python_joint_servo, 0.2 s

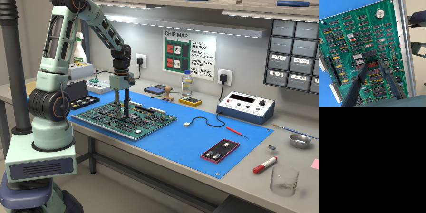R joints -45 16 -2 119 1 45 96, 326 278 45, 0 1 -100, -80 -60 0, 41. Torso joints 338. Base. Camera 84 -1146 617, 26 90 -35, 96 -28 1
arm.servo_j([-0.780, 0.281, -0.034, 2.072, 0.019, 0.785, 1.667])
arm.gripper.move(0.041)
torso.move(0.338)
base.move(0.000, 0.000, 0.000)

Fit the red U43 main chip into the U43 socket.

arm.servo_j([-0.780, 0.288, -0.033, 2.078, 0.019, 0.771, 1.667])
arm.gripper.move(0.035)
